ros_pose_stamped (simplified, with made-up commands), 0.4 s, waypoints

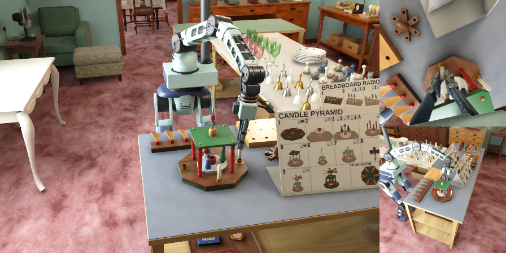R 678 111 114, -2 -11 -99, 98 -18 0, 12. Base. Camera 1824 -276 794, -88 14 -45, 17 99 -2
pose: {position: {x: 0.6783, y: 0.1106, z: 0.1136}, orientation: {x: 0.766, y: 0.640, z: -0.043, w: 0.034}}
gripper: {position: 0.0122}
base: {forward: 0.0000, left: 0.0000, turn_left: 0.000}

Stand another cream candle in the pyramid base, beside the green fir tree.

pose: {position: {x: 0.6787, y: 0.1104, z: 0.1033}, orientation: {x: 0.766, y: 0.640, z: -0.043, w: 0.034}}
gripper: {position: 0.0064}
